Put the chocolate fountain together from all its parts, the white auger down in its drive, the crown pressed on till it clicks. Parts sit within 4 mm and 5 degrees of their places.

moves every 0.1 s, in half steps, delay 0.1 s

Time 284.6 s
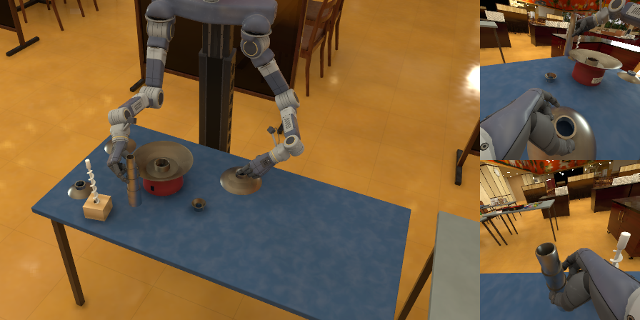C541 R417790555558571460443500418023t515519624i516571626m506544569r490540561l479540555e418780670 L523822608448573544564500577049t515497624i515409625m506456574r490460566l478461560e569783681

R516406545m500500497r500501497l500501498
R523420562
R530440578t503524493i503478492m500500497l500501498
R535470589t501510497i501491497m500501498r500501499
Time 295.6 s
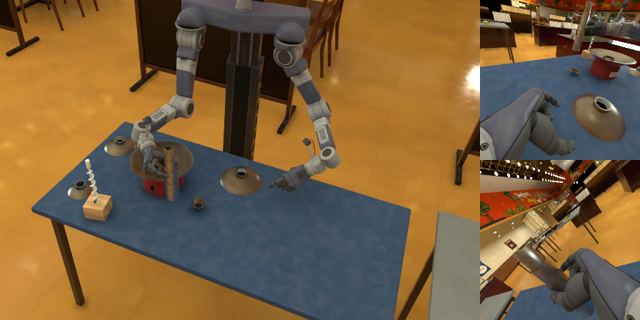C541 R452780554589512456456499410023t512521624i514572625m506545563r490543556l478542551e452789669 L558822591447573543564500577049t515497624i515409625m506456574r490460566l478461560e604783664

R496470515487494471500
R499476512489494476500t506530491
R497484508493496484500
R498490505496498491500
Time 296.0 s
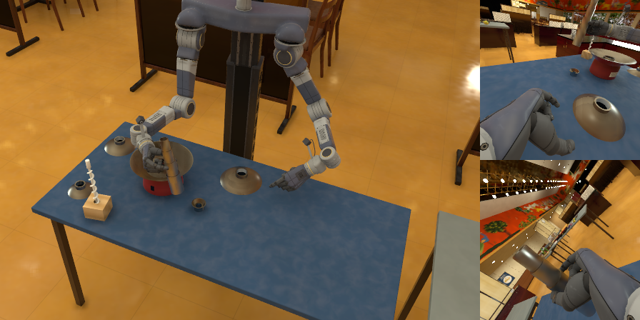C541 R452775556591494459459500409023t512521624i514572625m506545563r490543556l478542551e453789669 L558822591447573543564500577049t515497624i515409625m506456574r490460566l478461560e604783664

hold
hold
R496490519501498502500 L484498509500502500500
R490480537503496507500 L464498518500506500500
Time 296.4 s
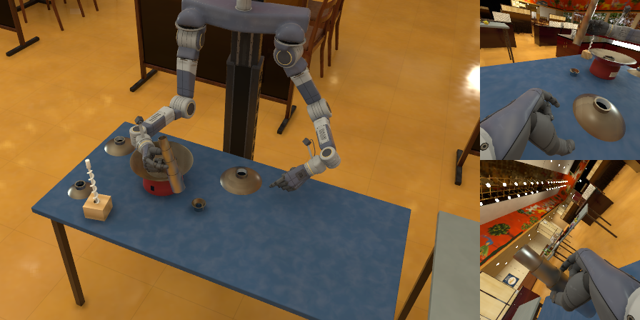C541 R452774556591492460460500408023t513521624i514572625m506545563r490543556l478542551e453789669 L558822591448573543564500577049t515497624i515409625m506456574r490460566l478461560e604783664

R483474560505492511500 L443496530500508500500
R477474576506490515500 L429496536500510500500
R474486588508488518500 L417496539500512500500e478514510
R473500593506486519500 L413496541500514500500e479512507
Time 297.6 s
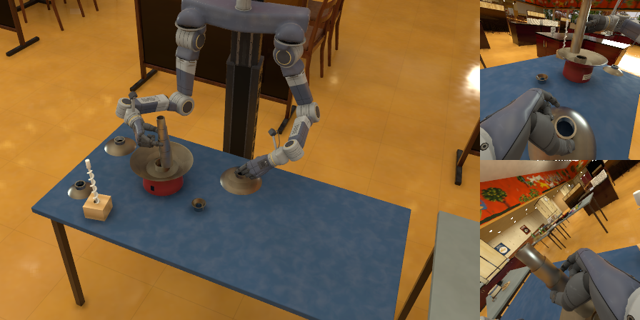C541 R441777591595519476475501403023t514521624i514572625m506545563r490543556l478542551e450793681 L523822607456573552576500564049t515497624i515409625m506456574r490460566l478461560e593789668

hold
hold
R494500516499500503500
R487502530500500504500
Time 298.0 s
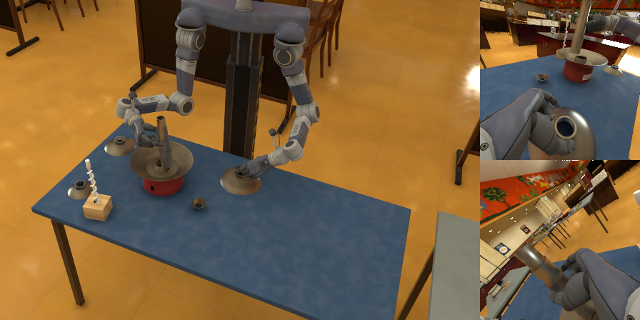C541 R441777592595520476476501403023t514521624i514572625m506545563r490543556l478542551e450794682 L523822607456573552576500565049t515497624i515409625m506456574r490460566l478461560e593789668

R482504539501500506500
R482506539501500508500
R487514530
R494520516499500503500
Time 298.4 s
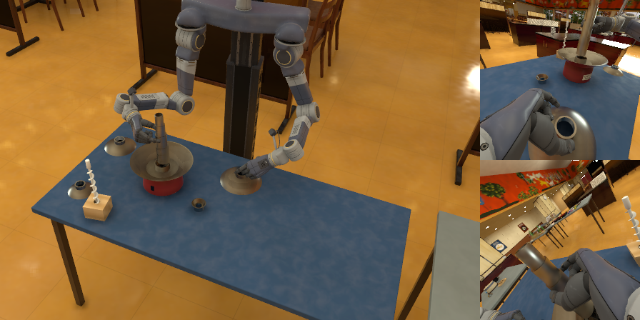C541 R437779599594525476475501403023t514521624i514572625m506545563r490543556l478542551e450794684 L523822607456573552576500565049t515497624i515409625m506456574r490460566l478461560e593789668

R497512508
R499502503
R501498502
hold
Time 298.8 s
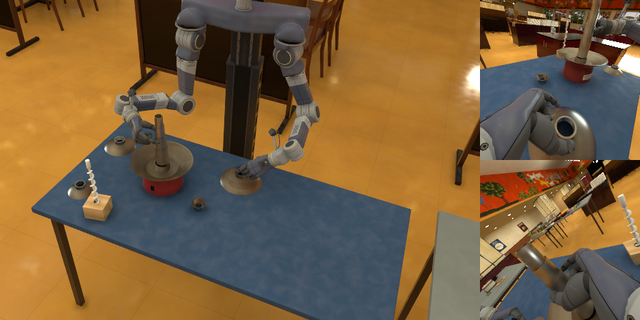C541 R437782600594525476475500403023t514521624i514572625m506545563r490543556l478542551e451794685 L523822607456573552576500565049t515497624i515409625m506456574r490460566l478461560e593789668

hold
hold
R501502502499500503500
R500506500498500505500
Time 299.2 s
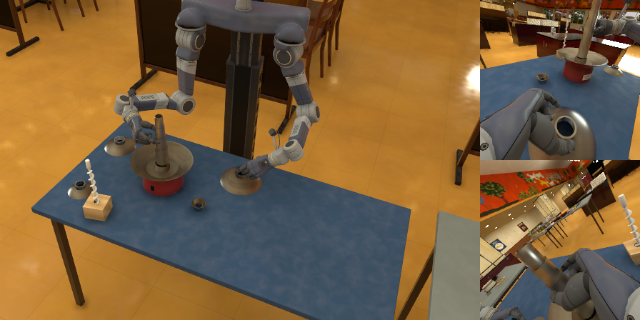C541 R437782600594525476475500403023t514521624i514572625m506545563r490543556l478542551e451794685 L523822607456573552576500565049t515497624i515409625m506456574r490460566l478461560e593789668

R500512500
R501516502
R501520502
R501520502
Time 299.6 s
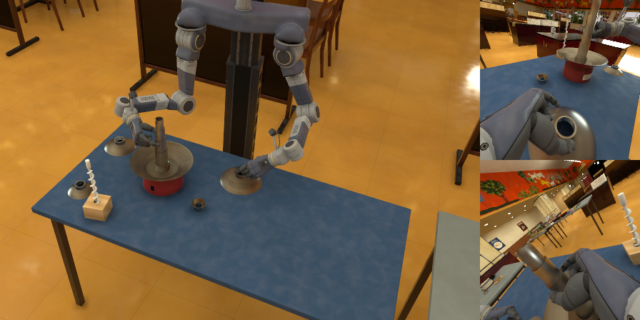C541 R437785600593527476475499403023t514521624i514572625m506545563r490543556l478542551e451795686 L523822607456573552576500565049t515497624i515409625m506456574r490460566l478461560e593789668

R501518502
R499514503
R499508503
hold
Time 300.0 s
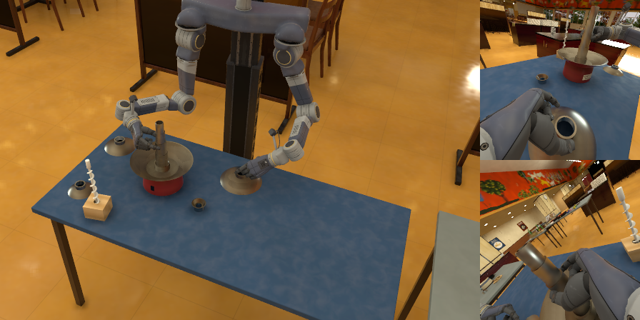C541 R437789600593527476475499403023t514521624i514572625m506545563r490543556l478542551e452795686 L523822607456573552576500565049t515497624i515409625m506456574r490460566l478461560e593789668

hold
Rt502516497i502485497 L496518506
R501498502t499500500i500499500 L492538512t499494500i500504500
Rt500498500i500501500 L491544515i500505500
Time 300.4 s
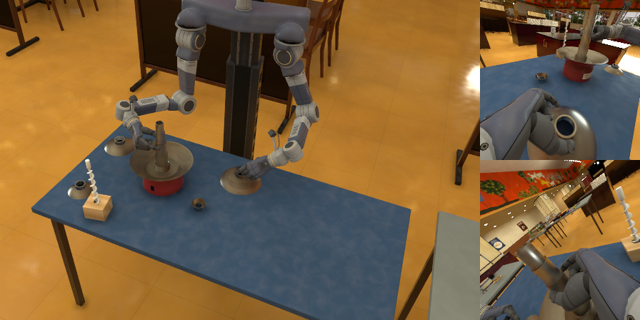C541 R437789600593527476475499403024t514520624i514572625m506545563r490543556l478542551e452795686 L523824608456573552576500565049t515496624i515410625m506456574r490460566l478461560e592790669

Rt500498500i500503500 L490536513t500494500
Rt500497500i500503500 L495522509t500495500i500505500
R501498502t500492500i500508500m500499503r500499502l500499501 L499506503500500500500t500495500i500505500
Rt501486500i501514500m500499507r500499504l501497503 L501500502i500505500
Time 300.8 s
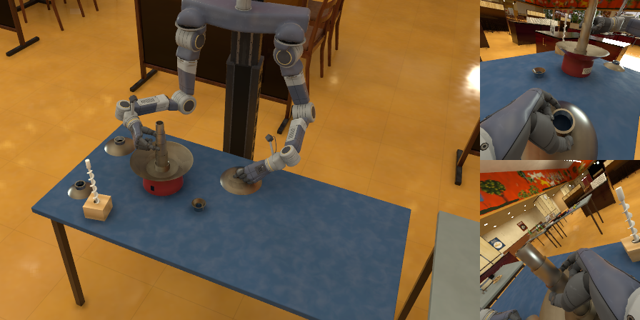C541 R437789600593527476475499403029t514517624i514576625m506545563r490543556l478542551e452795686 L521831609456573552576500565038t515489624i515416625m506456574r490460566l478461560e589791671

Rt501489500i501511500m500498507l501498505 Lt500496500i500505500
Rt501494500m500499507r500499506 Li500505500
Rm500500505r500499505l500500502 Lt500501500i500501500
Rr500499504l500501503 Lt501492499i501509499m500500499r500500499l500500499
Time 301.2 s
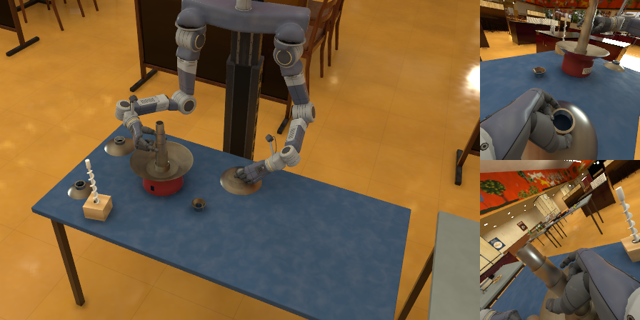C541 R437789600593527476475499403045t515505624i515588625m506543571r490541562l479539556e452795686 L521831609456573552576500565033t515487624i515420625m506456574r490460566l478461560e589791671

Lt501481498i502519497m500500497r500500497l501500497
R499498503m500500501r500500502l500500503 L501496502t502474495i503526494
R485490506 L501478502m500500497r500500497
R467480510 L500454500t502473494i503527494m500500497r500500497l501500497e515494494
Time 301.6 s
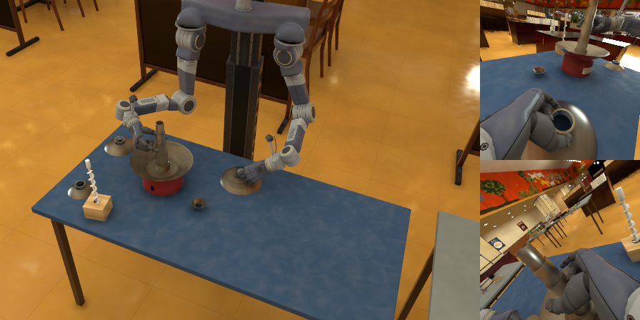C541 R436789600593527476475499403046t515505624i515588625m506543574r490540565l478540559e452795686 L521831610456573552576500564031t514485624i515422625m506456572r490460563l479461557e589791671

R445470518 L496428500m500500497e522490486
R427466524501500502500i500499500 L491406500m500500497r500500497e523488479
R418482532504504505500t500501500 L485396496t503473494m500500497r500500497l500500498e524484465
R416506537506510508500 L477396493e526478449
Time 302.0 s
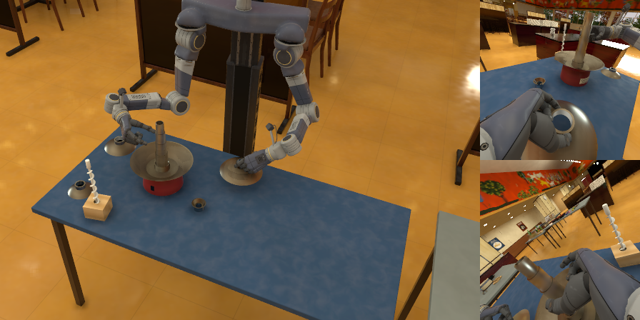C541 R423783604593528475475499403046t515505624i515588625m506543574r490541566l478539559e446793681 L520814609456573552576500565030t514484624i515422625m506456568r490460560l479461555e592790669

R419526545508514512500 L465398489m500500497r500499497l500499498e524474435
R425538549509516516500 L457402486e517468425
R431546552509516516500 L448408482e509464417
R435546555509516516500 L442414478m500499498r499499499l500499499e500460410
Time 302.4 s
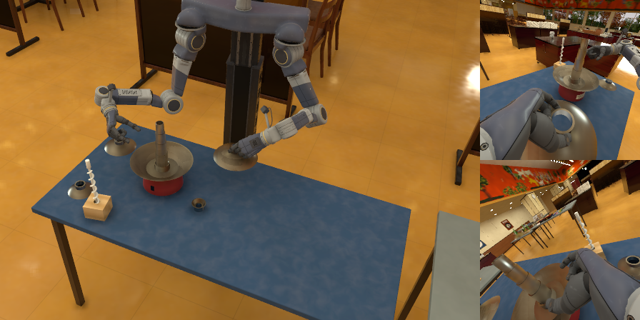C541 R405790613587538468464502407045t515506624i515587625m506543574r490541566l478539559e439791680 L512792606457573552577500564030t514484624i515422625m506456565r491460557l479460552e598784656

R439546560509518516500 L437420476e488456409
R443546565510518517500 L431424474e477452409
R449548568510518517500 L427426473r500498499l500499499e467448412
R454548573510518517500 L427426473e459446418
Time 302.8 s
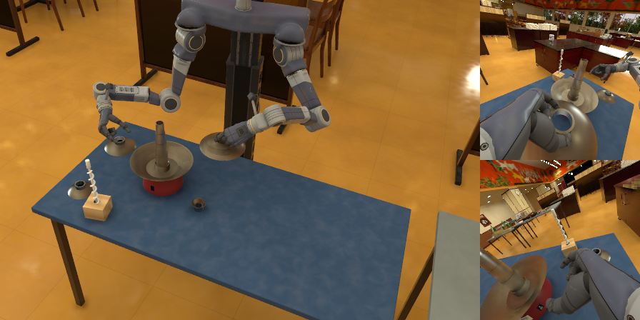C541 R391801626576551460452503412045t515506624i515587625m506543574r490541566l478539559e437791684 L497775600457573552577500564031t514484624i515422625m506455563r490459557l478459551e596774636

R460548577510518517500 L427426473e453442424
R465546579509516516500 L429428473e448440431
R473546582509516516500 L430428474e444438437
R476544583509516516500 L428428475
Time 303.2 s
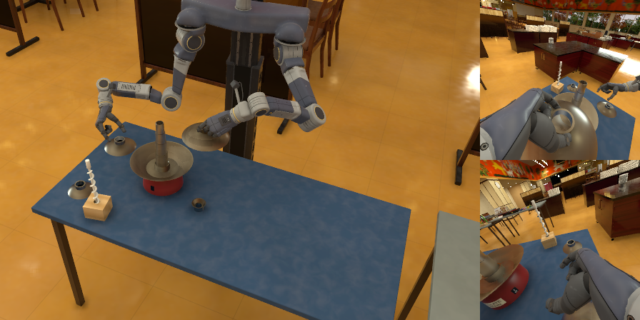C541 R382812642564562454440502420045t515506624i515587625m506543574r490541566l478539559e439792689 L481760593456573552577500564031t514484624i515422625m506455563r490457556l478458551e586761619

R482542582509516516500 L426428476
R488538576508514514500 L424434481
R494530560507510510500 L414452499
R495520542505508506500 L410474520e432464484
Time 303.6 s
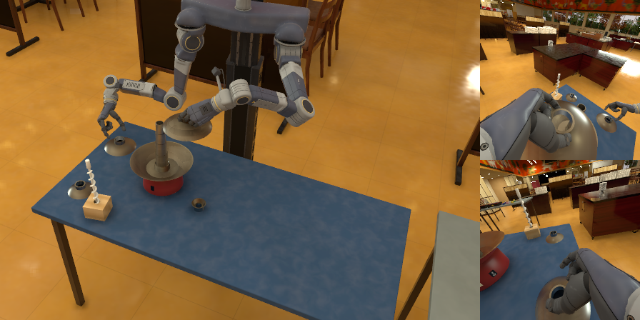C541 R378821659551571452432500427045t515506624i515587625m506543574r490541566l478539559e442794692 L464745588456573552577500564031t514484624i515422625m506455563r490457556l478458551e571748608

R498510521 L418504541e447484495
L433526552
R503496501501500502500 L456530548
L476522535
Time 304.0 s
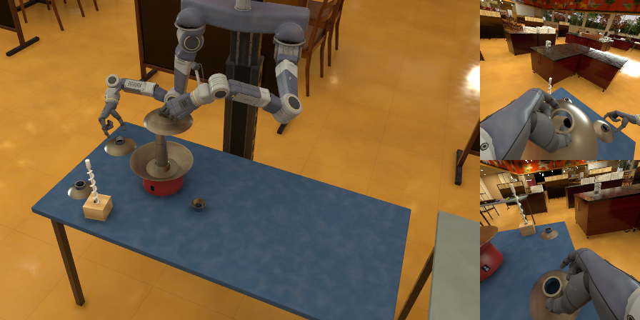C541 R377824662549573452429500429045t515506624i515587625m506543574r490541566l478539559e443794693 L446747597456573552577500564031t514484624i515422625m506455563r490457556l478458551e558744606

L491512519
hold
hold
hold
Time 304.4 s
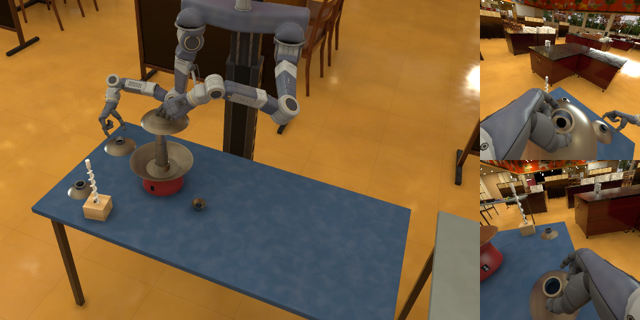C541 R377823662548573452429500429045t515506624i515587625m506543574r490541566l478539559e443794693 L444750600456573552576500565031t514484624i515422625m506455563r490457556l478458551e556746607

hold
hold
R503498501
L505498502
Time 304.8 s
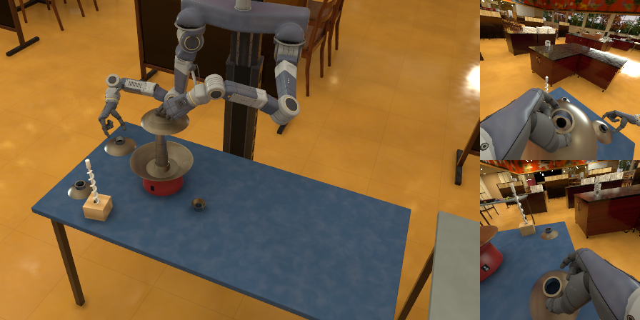C541 R377823662548573452429500429045t515506624i515587625m506543574r490541566l478539559e443794693 L444750600456573552576500565031t514484624i515422625m506455563r490457556l478458551e556746607

hold
R503498501
hold
L500498500
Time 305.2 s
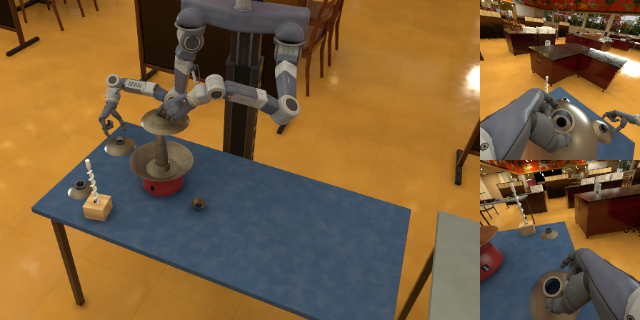C541 R377823662548573452429500429045t515506624i515587625m506543574r490541566l478539559e443794693 L444750600456573552576500565031t514484624i515422625m506455563r490457556l478458551e557746607

L487506499502500499500
L472516497
L475538498
L487560499
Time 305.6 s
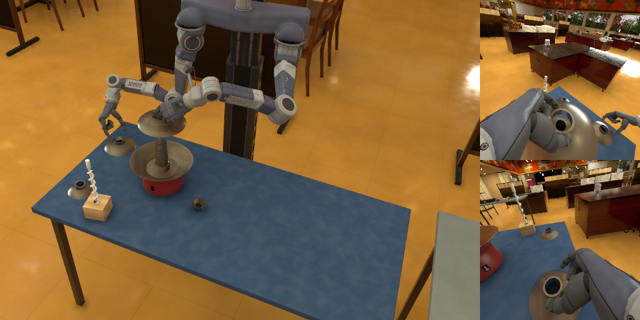C541 R377823662548573452429500429045t515506624i515587625m506543574r490541566l478539559e443794693 L440753599456573553576499564031t514484624i515422625m506455563r490457556l478458551e554746607

L498570501e504534514
L503572501e508532514
L505570502t504473494e506534515
L503568503e503536516
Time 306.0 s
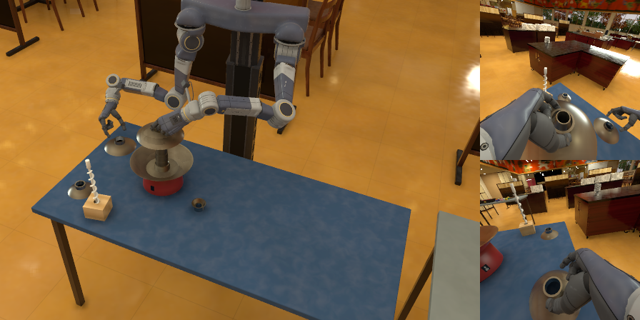C541 R377823662548573452429500429045t515506624i515587625m506543574r490541566l478539559e444794693 L438769599456573553577499564031t514484624i515422625m506455563r490457556l478458551e554753610

L503560501e502530514
L503552501e499522513
R503498501 L503546501e499520513
L503544501e499520512
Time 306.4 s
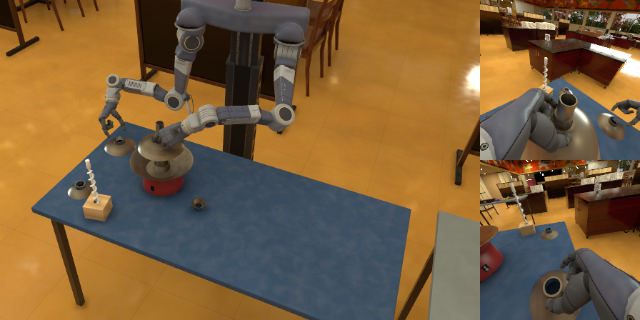C541 R377823662548573452429500429045t515506624i515587625m506543574r490541566l478539559e443794693 L438782599456573553576499564031t515484624i515422625m506455563r490457556l478458551e554760614

L503542503e499518512
L503540503e499516512
L503538501
L503534501
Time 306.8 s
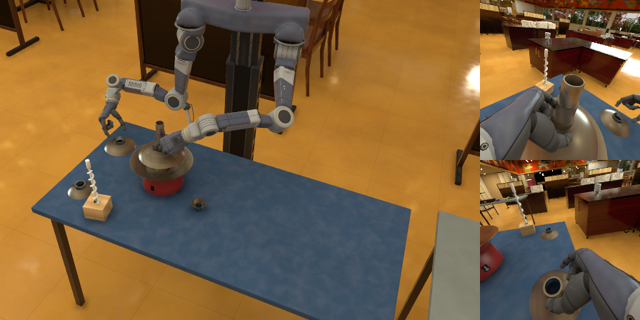C541 R377824662548573452429500429045t515506624i515587625m506543574r490541566l478539559e444794693 L439792599456573553576499564031t515484624i515422625m506455563r490457556l478458551e554764616

L503518501
hold
hold
R507516497 Lt501480496i502520496
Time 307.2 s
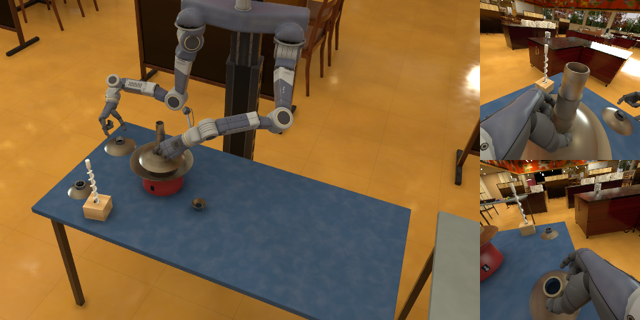C541 R377824662548573452429500429045t515506624i515587625m506543574r490541566l478539559e444794693 L439795599456573553576499565031t515484624i515422625m506455563r490457556l478458551e554766618

R513534490t500503500i500495500 L501496502t501493499i501507499
R517540488t500504500i500494500 Lt500501500i500499500
R513536490t500504500i500494500 Lt500502500i500498500
R508520494t500504500i500495500 Lt500503500i500497500
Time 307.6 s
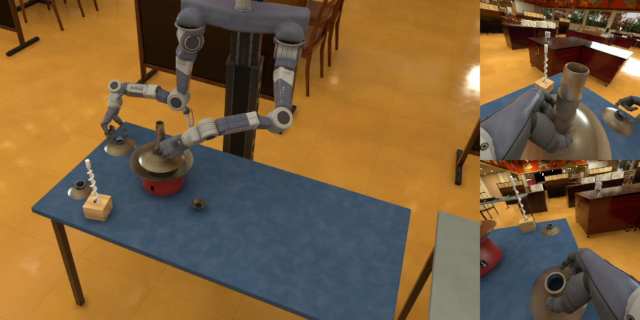C541 R379830660548573452430500429040t515508624i515582625m506543574r490541566l478539559e446795694 L438795599456573553576499564034t515486624i515420625m506455563r490457556l478458551e554766618

Rt500504500i500495500 Lt500504500i500496500
Ri500495500 Lt500511500i500489500m500501505r500500503l500502504
Rt500503500i500495500 Lt500509500i500492500m500502507r500501504l500501503
Rt500504500i500495500 Lm500501509r500502507l501502506
